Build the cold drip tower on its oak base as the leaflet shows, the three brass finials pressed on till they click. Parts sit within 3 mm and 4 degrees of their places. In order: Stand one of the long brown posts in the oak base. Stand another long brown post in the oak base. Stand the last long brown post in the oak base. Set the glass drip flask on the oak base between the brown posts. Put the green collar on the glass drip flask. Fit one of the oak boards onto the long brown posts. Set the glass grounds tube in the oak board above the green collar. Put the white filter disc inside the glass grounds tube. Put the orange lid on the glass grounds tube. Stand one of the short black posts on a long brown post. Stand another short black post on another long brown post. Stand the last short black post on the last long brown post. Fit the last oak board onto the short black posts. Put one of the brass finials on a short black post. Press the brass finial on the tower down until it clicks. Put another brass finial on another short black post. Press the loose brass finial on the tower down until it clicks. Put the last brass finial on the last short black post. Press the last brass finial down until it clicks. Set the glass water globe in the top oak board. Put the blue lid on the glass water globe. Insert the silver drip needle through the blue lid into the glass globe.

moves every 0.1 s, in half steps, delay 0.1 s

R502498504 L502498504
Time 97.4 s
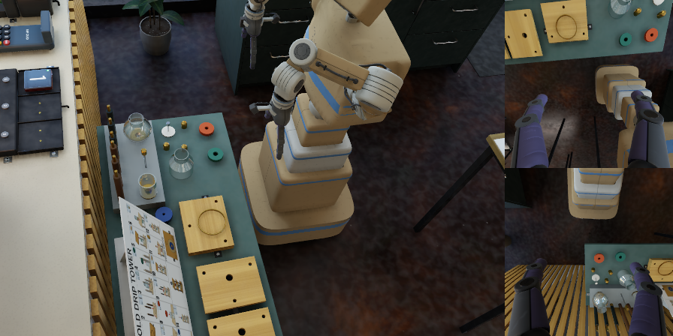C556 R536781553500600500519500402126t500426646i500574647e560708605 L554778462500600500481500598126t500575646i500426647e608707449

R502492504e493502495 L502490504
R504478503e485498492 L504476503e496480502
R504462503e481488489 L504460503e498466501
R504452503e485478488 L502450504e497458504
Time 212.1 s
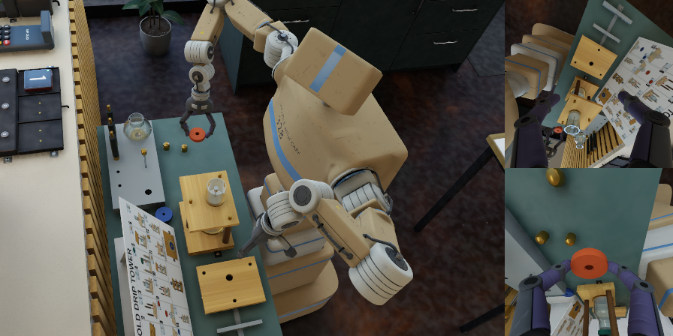C556 R496840504499594466600500498050t500467646i500533646e507752574 L540780377488598513427500431091t500554646i500447647e590708331

R485432413
R491432415
R496430417500508500500
R499428418500518500500
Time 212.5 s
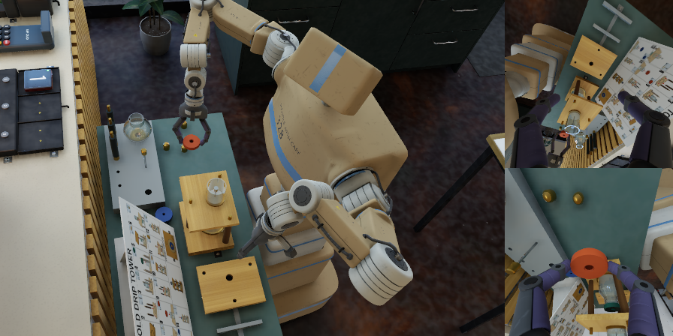C556 R493826485498594466600500497050t500467646i500533646e494744558 L540780377488598513427500431091t500554646i500447647e590708331

R503428418500526500500e466446410
R509428415498532501500e476434403
R518430415497536499500e488428396
R528434419499538498500e500426393
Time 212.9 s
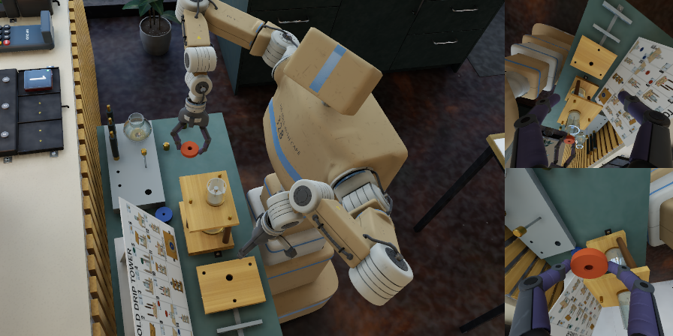C556 R493810466491594467597501476050t500467646i500533646e489730537 L540780377488598513427500431091t500554646i500447647e590708331

R543436420499538498500
R553440422500534500500
R556444425500524500500
R558446424497514499500e546442410
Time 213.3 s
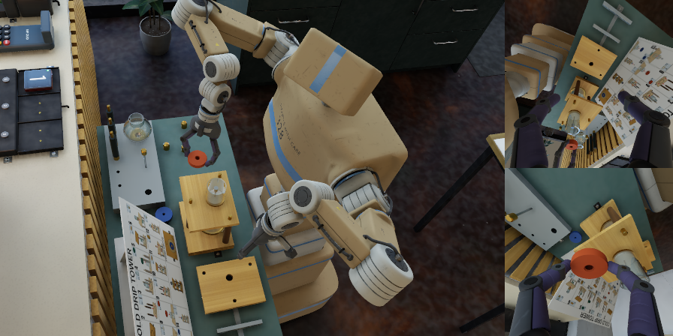C556 R502797449483594471588501452050t500467646i500534646e493715512 L540780377488598513427500431091t500554646i500447647e590708331

R556454429497506499500e552444425
R550468439e544466435
R537498454e525496447
R522526473
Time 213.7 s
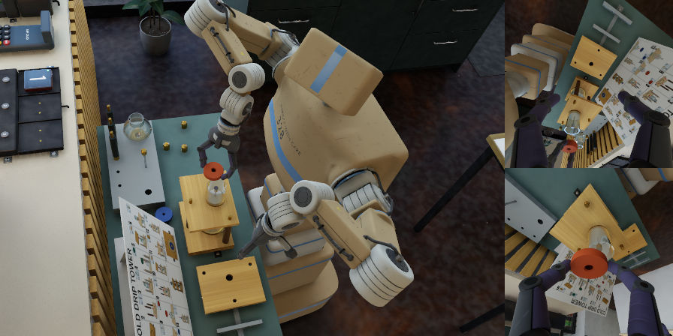C556 R514789433482594471585501448050t500467646i500534646e503707497 L541780376488598513427500431091t500554646i500447647e590708331

R512532487
R505524497
R504512503
hold
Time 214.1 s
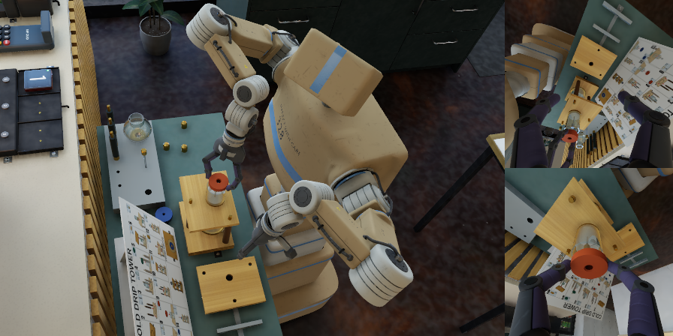C556 R516796430482594471586500448050t500467646i500533646e502711493 L540780376488598513427500431091t500554646i500447647e590708331

hold
hold
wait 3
R501498506
hold
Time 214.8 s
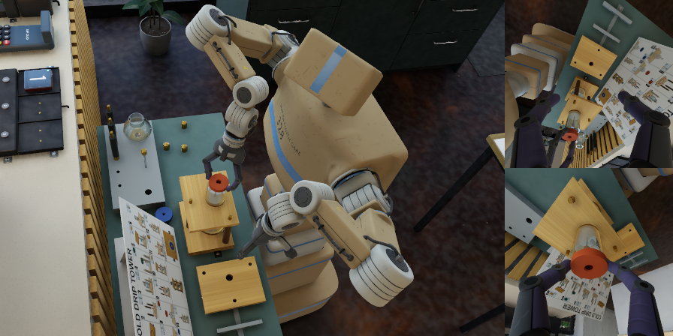C556 R516796431482594470586500448050t500467646i500533646e502711494 L540780376488598513427500431091t500554646i500447647e590708331

R500498504
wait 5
R501498502
R499500503
R499502503
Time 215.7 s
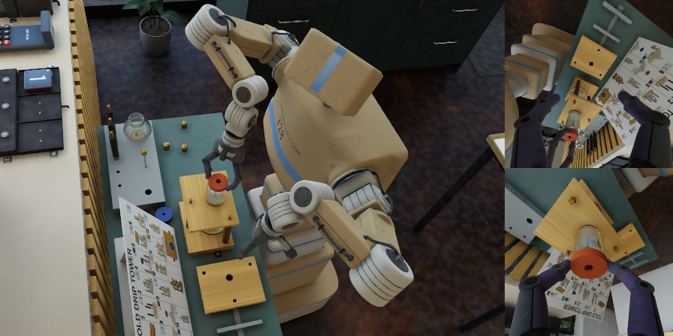C556 R515796431482594471586500448050t500467646i500533646e502711494 L540780376488598513427500431091t500554646i500447647e590708331

R499502503
R499504503
R499504503
R501504502
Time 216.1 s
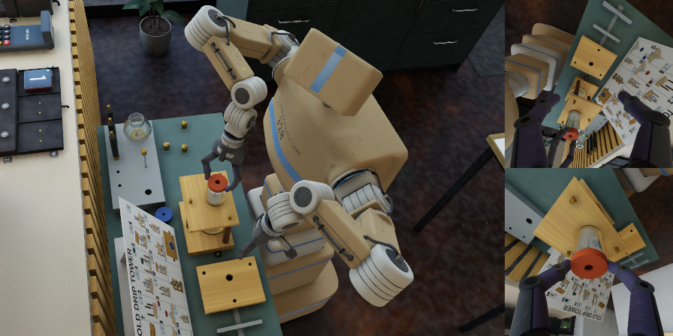C556 R515797431482594471586500448050t500467646i500533646e501712493 L540780376488598513427500431091t500554646i500447647e590708331

R502506504
R502508504
R502508504
R501504502
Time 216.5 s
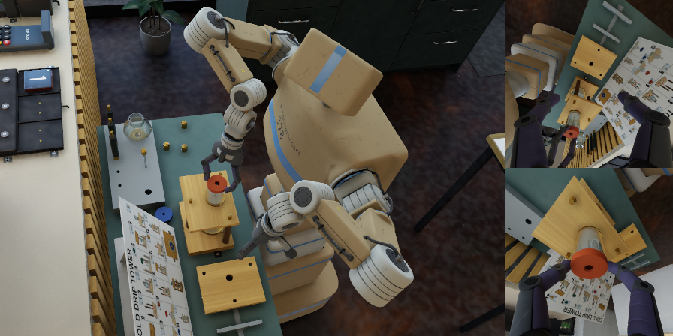C556 R515799431482594471586500448050t500467646i500533646e501713493 L540780376488598513427500431091t500554646i500447647e590708331

R502500504
R502500504
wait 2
Rt500513497i500480495
Rt500505499i500493499
Rt500499500i500501500
Rt500497500i500503500
Rt500495500i500505500
Rt500489500i500511500
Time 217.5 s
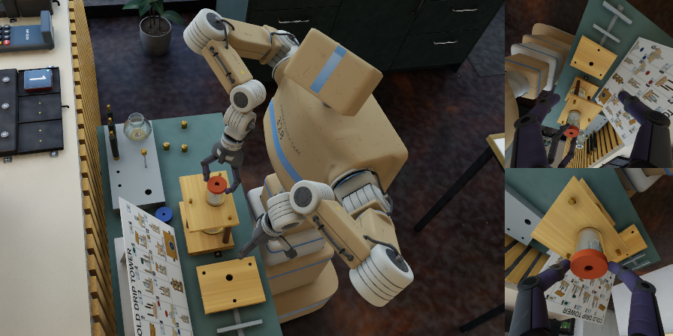C556 R515800431482594471586500448057t500464646i500537646e501713493 L540780376488598513427500431091t500554646i500447647e590708331

Ri500509500
Rt500494500i500505500
Rt500499500
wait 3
R501496502
R501484502
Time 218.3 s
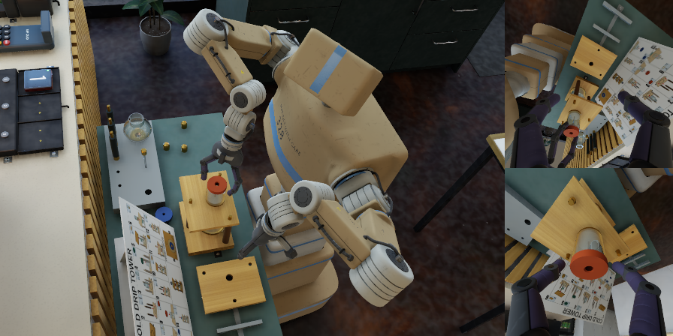C556 R515800431482594471586500448073t500455646i500544647e501713493 L540780376488598513427500431091t500554646i500447647e590708331

R502472504
R502468504
R502470504
R503482501
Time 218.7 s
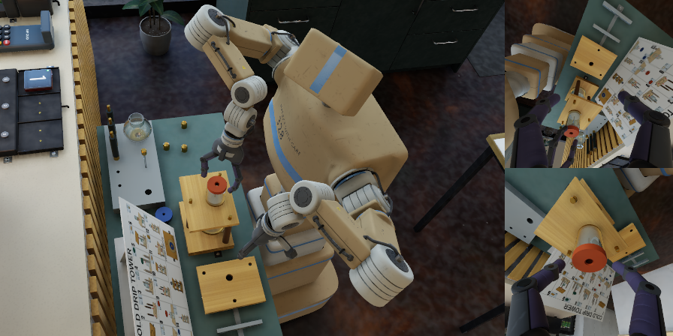C556 R515795431482594470586500448073t500455646i500544647e502710495 L540780376488598513427500431091t500554646i500447647e590708331

hold
hold
hold
R492490511t500512500i500488500
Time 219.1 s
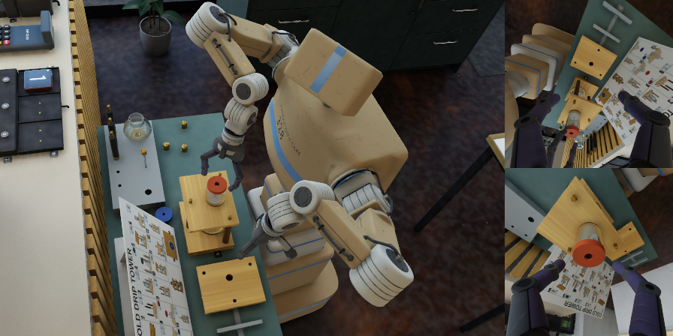C556 R515794431482594470586500448073t500455646i500544647e502710495 L540780376488598513427500431091t500554646i500447647e590708331

R480484519
R458490537t500512500i500488500
R435496553t500501500i500498500
R419500566500496500500t500505499i500492499e468514588
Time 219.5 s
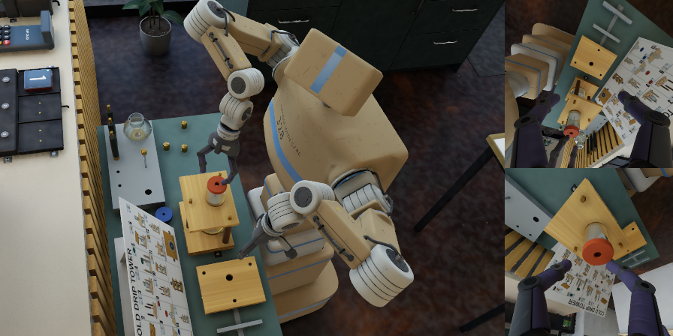C556 R508792436482594470586500448049t500467646i500533647e497711506 L541780376488598513427500431091t500554646i500447647e590708331

R415502567500494500500t500505500i500495500
R413504566501492502500t500505500i500495500
R412508565501490502500t500502500i500496500
R410516561500490500500t500508498i500486497
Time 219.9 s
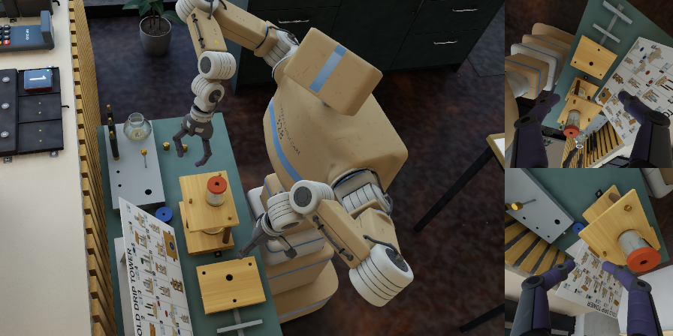C556 R489793450484594470588500453040t500472646i500528646e492716526 L540780377488598513427500431091t500554646i500447647e590708331

R407524560500492500500t500503499i500495499
R409528555501492502500t500499501i500503501
R410530552501492502500e496528531
R408532553501490502500e496524524
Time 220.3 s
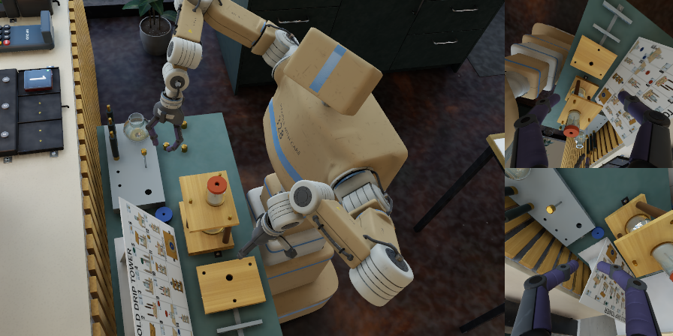C556 R468799463487594469591499459033t500474645i500524646e491724537 L540780377488598513427500431091t500554646i500447647e590708331

R409530555499490503500i500502500
R411528558499492503500
R413526559501492502500
R413526559501490502500
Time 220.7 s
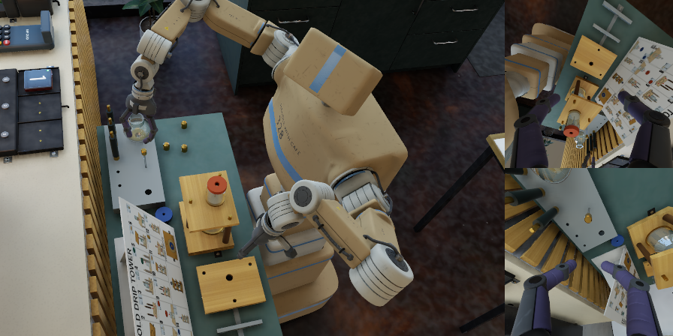C556 R448806475489594468594499466038t500473646i500527647e489729540 L540780377488598513427500431091t500554646i500447647e590708331

R415528558500492504500
R433540545500494504500
R454558532
R477576516
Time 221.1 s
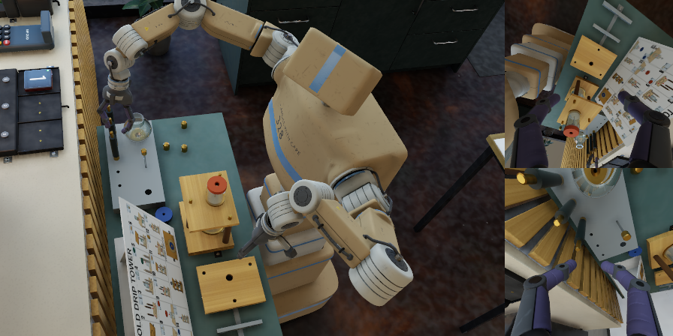C556 R431815487491594467596499472038t500473646i500527647e487736534 L540780377488598513427500431091t500554646i500447647e590708331

R496586504501500502500
R503568496
R503540496
R504518498
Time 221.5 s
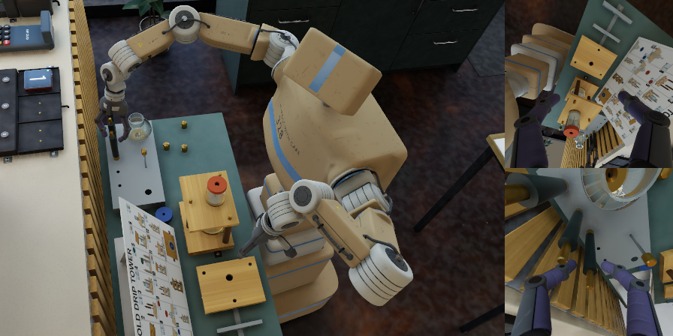C556 R429831489491594468596500472038t500473646i500527647e485745532 L540780377488598513427500431091t500554646i500447647e590708331

hold
hold
hold
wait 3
R505496497
